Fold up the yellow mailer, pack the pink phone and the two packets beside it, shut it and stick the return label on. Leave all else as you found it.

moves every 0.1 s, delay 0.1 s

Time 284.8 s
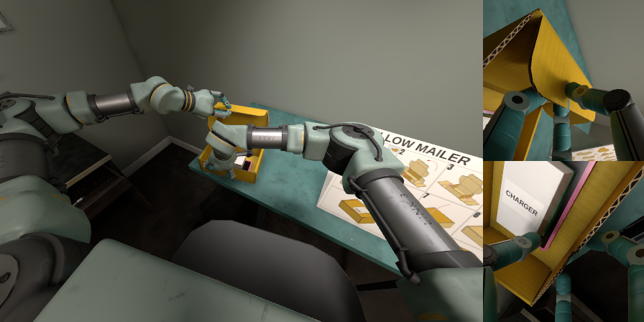C548 R483618347487593535465528411054t500465647i530518646m469518647e559555308 L490579385571549551517418554000t500510646i506497645m496494646e389545316 E517549

L506532519
L506531518m519517483
L504525512m518518483
hold
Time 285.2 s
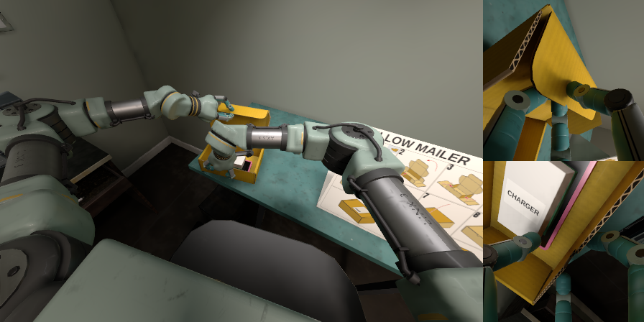C548 R483618347487593535465528411054t500465647i530518646m469518647e558555308 L492586392571547553516416552002t500512646i507498646m498493645e393549319 E517549

hold
Rm500499500 Lm518516483
hold
hold
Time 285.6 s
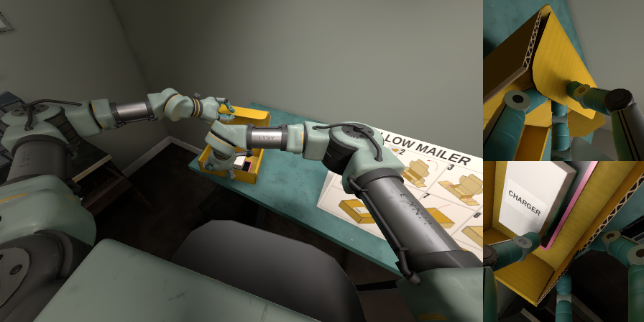C548 R483617347487593535465528411055t500465647i531518646m470518647e559554308 L492588393571547553516416552001t500512646i507498646m498493645e394551320 E517549

Rm500499500 L498496488496500502500e498491499
L495485479495500503500
Rm500498500 L492475468494499503500
L489471460493499503500
L487470454493499503500t500480489i476510482
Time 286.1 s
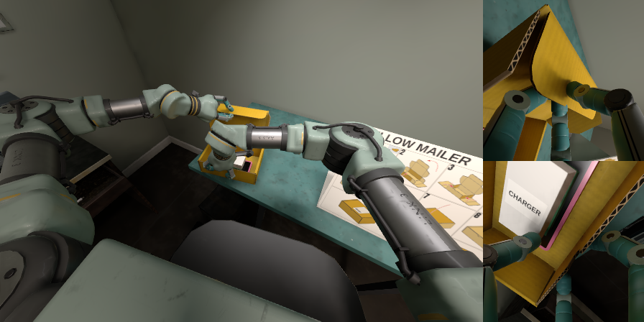C548 R483617347486593535465528411055t500465647i531518646m470518647e559554308 L491584389570549552517418554001t500511646i507498646m498493645e392547318 E517549

L486471452493500503500
L489480463494500503500
L494488477
hold
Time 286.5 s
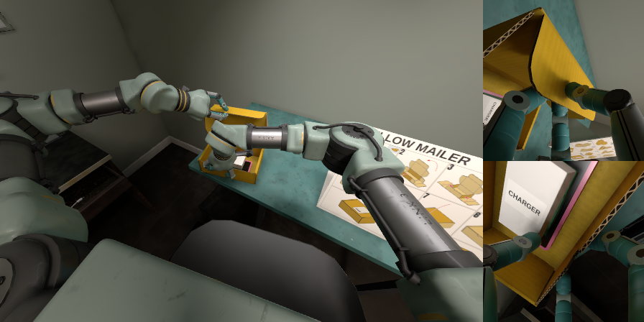C548 R483617347487593535465528411055t500465647i531518646m470518647e559554308 L487575376569554549518422559000t500510646i507497646m497493645e385543312 E517549

hold
hold
Rm500498500
R500493497 Lt500491496i487506492m510508493
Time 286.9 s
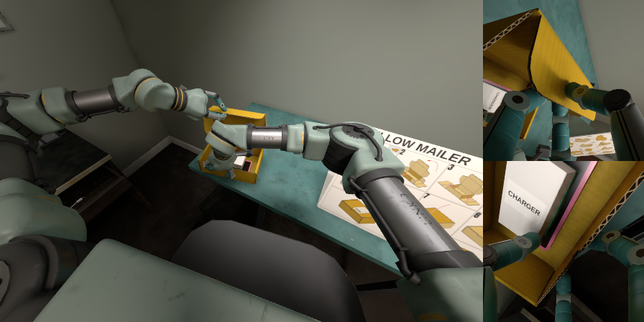C548 R483617347486593535465528411055t500465647i531518646m470518647e559554308 L486574374568555548519423561000t500510646i507497646m497494645e385543311 E517549

R498482493 L500499496t500499500i499500500m501500500
R499468491 L500499495t500501500i501499500m499499500
R503455490 L499498494t500502499i502499499m498499499
R515454489m500501500 L497493484496499502500t500503499i503499499m497499499
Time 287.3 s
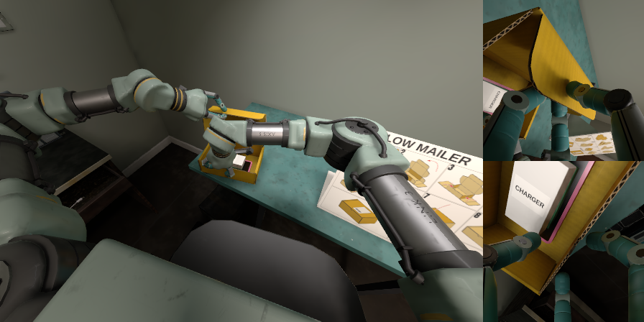C548 R483612346486593535465529411054t500465647i531518646m469516647e559552308 L486574373568555548519423561005t500512647i508496647m496491646e384543311 E517549

R531461487 L492484468487498506500t500508500i507495500m491497500
R546472484500501500500 L490480461483498508500t500518500i514491501m483494501e497480494
R554480483 L493483468t500525499i519488500m478491501
R548486485 Lt500515500i516491500m482493501
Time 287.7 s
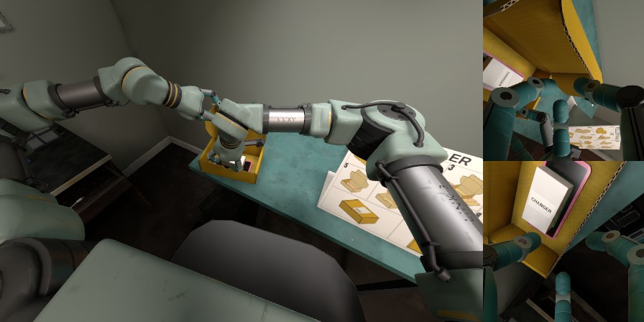C548 R492600342487593535464529411054t500465647i531518646m470517647e567543307 L483571365564564542522432570027t500525646i517490646m484488646e383540309 E517549

R531492490 Lt500505500i510494500
hold
hold
hold
